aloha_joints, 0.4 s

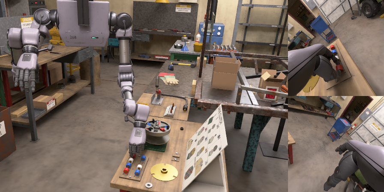R joints 24 16 127 -163 112 -169, 476 -198 399, 0 0 -100, 100 0 0, 96, tips 15 -12 123, 26 105 124, 5 106 125, -16 106 122, -40 102 103. L joints 7 2 78 17 -50 -25, 507 253 33, 0 0 -100, -95 32 0, 5, tips 14 -32 124, 22 -59 125, 5 -44 67, -11 -41 60, -27 -38 55. Torso joints 619. Base. Camera 1601 122 778, -92 14 -36, 14 99 4
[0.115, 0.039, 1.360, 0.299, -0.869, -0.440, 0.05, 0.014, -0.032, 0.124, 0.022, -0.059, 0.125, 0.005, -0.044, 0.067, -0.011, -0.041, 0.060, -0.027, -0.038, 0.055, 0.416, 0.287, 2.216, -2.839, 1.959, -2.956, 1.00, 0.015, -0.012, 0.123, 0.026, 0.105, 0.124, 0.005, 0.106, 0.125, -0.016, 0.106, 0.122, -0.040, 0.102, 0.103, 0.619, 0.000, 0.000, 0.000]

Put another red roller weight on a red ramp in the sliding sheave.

[0.073, 0.039, 1.561, 0.224, -1.019, -0.310, 0.00, 0.016, -0.042, 0.121, 0.021, -0.049, 0.121, 0.005, -0.044, 0.064, -0.011, -0.042, 0.057, -0.027, -0.039, 0.053, 0.417, 0.287, 2.216, -2.839, 1.959, -2.956, 1.00, 0.015, -0.012, 0.123, 0.026, 0.105, 0.124, 0.005, 0.106, 0.125, -0.016, 0.106, 0.122, -0.040, 0.102, 0.103, 0.620, 0.000, 0.000, 0.000]
